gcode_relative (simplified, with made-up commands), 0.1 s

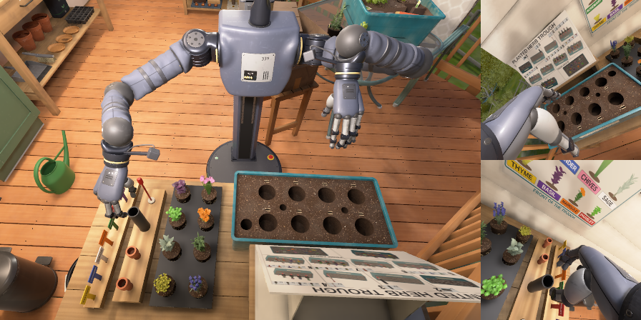R 626 -410 1030, 0 0 -100, 95 -32 0, 45, tips 15 17 124, 24 77 125, 6 77 125, -10 40 66, -21 39 60. L 484 169 1191, 0 0 -100, -100 0 0, 96, tips 15 12 123, 21 -106 124, 4 -106 125, -13 -107 122, -28 -104 102. Base. Camera 945 -121 1699, -57 5 -82, 4 100 4

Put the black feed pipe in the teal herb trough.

T1 G91 G1 X-0.1 Y-0.5 Z-3.1 A0.0 B0.0 C0.0 S45.6
